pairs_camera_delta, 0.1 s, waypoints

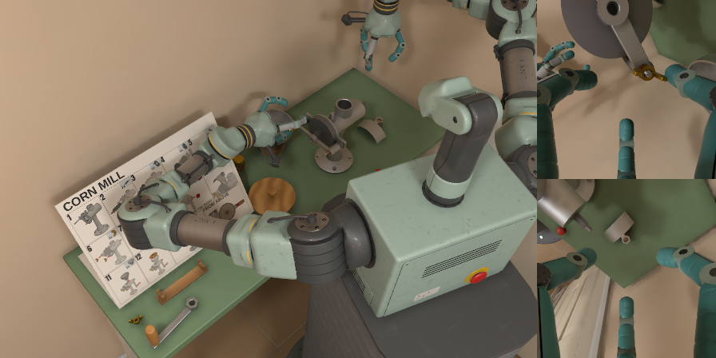R 283 -322 1470, 0 61 79, 51 -68 53, 68, tips 0 -42 146, 37 21 146, -36 21 147. L 59 -160 1441, 72 -36 59, -18 73 66, 72, tips 0 51 146, 35 -21 144, -35 -20 144. Base. Camera 1227, 0 -62 -79

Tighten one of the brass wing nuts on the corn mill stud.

R: position x=+0 y=+0 z=-1 rotation rx=-0.4 ry=-0.7 rz=-0.1 grip=+1 thumb thumb_x=+0 thumb_y=+0 thumb_z=+0 index index_x=+0 index_y=+0 index_z=+0 middle middle_x=-1 middle_y=-1 middle_z=+0 | L: position x=-9 y=+9 z=-4 rotation rx=+0.4 ry=+0.0 rz=-0.7 grip=-11 thumb thumb_x=+0 thumb_y=+0 thumb_z=+0 index index_x=-8 index_y=+5 index_z=-11 middle middle_x=+8 middle_y=+5 middle_z=-11 | base forward=+0 left=+0 turn_left=+0.0
